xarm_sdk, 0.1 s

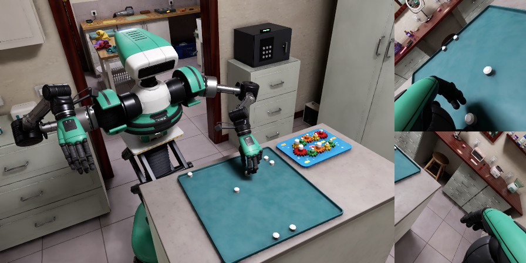R 359 -381 1148, 0 -1 -100, 100 -8 0, 96, tips 15 -12 123, 21 106 124, 4 106 125, -13 107 122, -28 104 102. L 511 176 914, 1 0 -100, -97 24 -1, 37, tips 15 -21 124, 23 -73 126, 6 -72 126, -10 -40 66, -22 -39 60. Base. Camera 1177 -467 1665, -72 45 -52, 57 82 -7
right.set_servo_cartesian([359.2, -380.7, 1148.1, -179.8, 0.3, 85.2])
right.set_gripper_position(850)
right.move_thumb(14.9, -12.0, 123.1)
right.move_index(21.1, 105.7, 124.2)
right.move_middle(3.9, 106.3, 125.3)
right.move_ring(-12.5, 106.7, 121.6)
right.move_little(-28.1, 104.4, 102.2)
left.set_servo_cartesian([510.6, 175.8, 913.8, -179.5, 0.3, -104.2])
left.set_gripper_position(324)
left.move_thumb(15.0, -20.8, 124.1)
left.move_index(23.3, -72.6, 125.8)
left.move_middle(6.3, -72.3, 125.6)
left.move_ring(-9.8, -40.0, 65.8)
left.move_little(-21.5, -39.3, 59.5)
base.move(0.0, 0.0, 0.0)

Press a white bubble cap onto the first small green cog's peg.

left.set_servo_cartesian([510.7, 176.1, 913.9, -179.5, 0.3, -104.1])
left.set_gripper_position(323)
left.move_thumb(15.5, -20.9, 124.0)
left.move_middle(6.3, -72.4, 125.5)
left.move_ring(-9.8, -39.9, 65.8)
left.move_little(-21.3, -39.3, 59.7)
base.move(0.0, -0.1, 0.0)
